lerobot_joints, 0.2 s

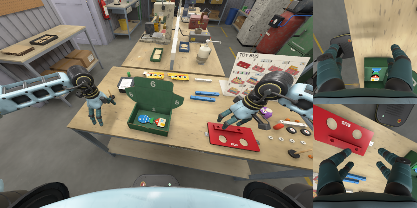R joints 116 89 -116 129 -89 89 117, 357 -334 1020, 1 2 -100, -23 97 1, 58, tips 18 -37 131, 19 37 131, -19 37 131, -19 -37 131. L joints 96 66 -101 114 -91 83 35, 432 267 991, 0 0 -100, 97 -23 0, 112, tips 19 66 131, 19 -66 131, -19 -66 131, -19 66 131. Torso joints 750. Base. Head 0 52. Camera 128 -1 1444, 62 0 -79, 0 -100 0
{"right_j1.pos": 116.2, "right_j2.pos": 89.3, "right_j3.pos": -115.8, "right_j4.pos": 129.2, "right_j5.pos": -89.2, "right_j6.pos": 89.1, "right_j7.pos": 116.8, "right_grip.pos": 52, "right_thumb_x.pos": 18.3, "right_thumb_y.pos": -37.4, "right_thumb_z.pos": 130.7, "right_index_x.pos": 18.6, "right_index_y.pos": 36.9, "right_index_z.pos": 131.1, "right_middle_x.pos": -18.6, "right_middle_y.pos": 37.1, "right_middle_z.pos": 131.0, "right_ring_x.pos": -18.6, "right_ring_y.pos": -36.6, "right_ring_z.pos": 130.8, "left_j1.pos": 95.6, "left_j2.pos": 65.7, "left_j3.pos": -101.1, "left_j4.pos": 114.4, "left_j5.pos": -90.6, "left_j6.pos": 83.4, "left_j7.pos": 35.1, "left_grip.pos": 100, "left_thumb_x.pos": 18.5, "left_thumb_y.pos": 66.1, "left_thumb_z.pos": 131.1, "left_index_x.pos": 18.6, "left_index_y.pos": -66.3, "left_index_z.pos": 130.8, "left_middle_x.pos": -18.6, "left_middle_y.pos": -66.2, "left_middle_z.pos": 131.0, "left_ring_x.pos": -18.6, "left_ring_y.pos": 66.5, "left_ring_z.pos": 131.2, "t1.pos": 750.3, "forward.pos": 0.0, "left.pos": 0.0, "turn_left.pos": 0.0, "pan.pos": -0.1, "tilt.pos": 51.7}

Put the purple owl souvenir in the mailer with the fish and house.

{"right_j1.pos": 118.8, "right_j2.pos": 100.8, "right_j3.pos": -118.2, "right_j4.pos": 123.8, "right_j5.pos": -94.4, "right_j6.pos": 93.1, "right_j7.pos": 116.1, "right_grip.pos": 52, "right_thumb_x.pos": 18.3, "right_thumb_y.pos": -37.5, "right_thumb_z.pos": 130.7, "right_index_x.pos": 18.6, "right_index_y.pos": 36.9, "right_index_z.pos": 131.1, "right_middle_x.pos": -18.6, "right_middle_y.pos": 37.5, "right_middle_z.pos": 131.1, "right_ring_x.pos": -18.6, "right_ring_y.pos": -36.2, "right_ring_z.pos": 130.8, "left_j1.pos": 95.5, "left_j2.pos": 65.6, "left_j3.pos": -101.1, "left_j4.pos": 114.2, "left_j5.pos": -90.6, "left_j6.pos": 83.5, "left_j7.pos": 35.1, "left_grip.pos": 100, "left_thumb_x.pos": 18.5, "left_thumb_y.pos": 65.9, "left_thumb_z.pos": 131.1, "left_index_x.pos": 18.6, "left_index_y.pos": -66.2, "left_index_z.pos": 130.9, "left_middle_x.pos": -18.6, "left_middle_y.pos": -66.2, "left_middle_z.pos": 131.1, "left_ring_x.pos": -18.6, "left_ring_y.pos": 66.0, "left_ring_z.pos": 131.2, "t1.pos": 750.4, "forward.pos": 0.0, "left.pos": 0.1, "turn_left.pos": 0.0, "pan.pos": -0.2, "tilt.pos": 51.7}
